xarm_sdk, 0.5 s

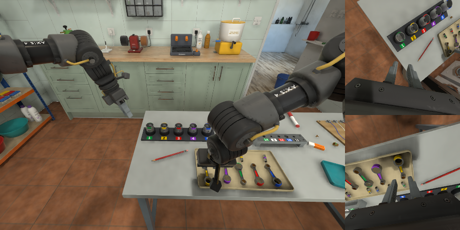R 455 -102 895, 34 2 -94, -6 100 0, 29. L 608 239 998, 1 -32 -95, -67 -71 23, 26. Base. Camera 136 8 1370, 79 7 -61, 8 -100 0
right.set_servo_cartesian([454.8, -102.0, 894.7, -179.8, 20.1, -176.7])
right.set_gripper_position(226)
left.set_servo_cartesian([608.3, 239.4, 997.9, 166.2, -13.1, -40.3])
left.set_gripper_position(203)
base.move(0.0, 0.0, 0.0)

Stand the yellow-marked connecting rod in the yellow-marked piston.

right.set_servo_cartesian([455.2, -102.5, 894.6, -179.8, 20.1, -176.8])
left.set_servo_cartesian([639.6, 198.9, 981.1, 166.8, -25.2, -59.2])
